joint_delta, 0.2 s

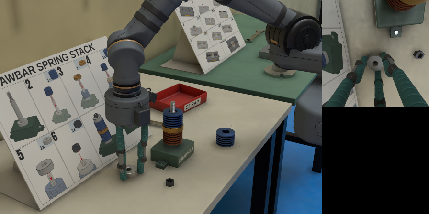R joints -2 -47 50 90 -12 46 -89, 493 323 15, 1 0 -100, -81 -59 -1, 42. Torso joints 752. Camera -71 1151 631, 45 -79 -41, -87 -50 0

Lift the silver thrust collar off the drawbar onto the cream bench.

R500500501501501498500513
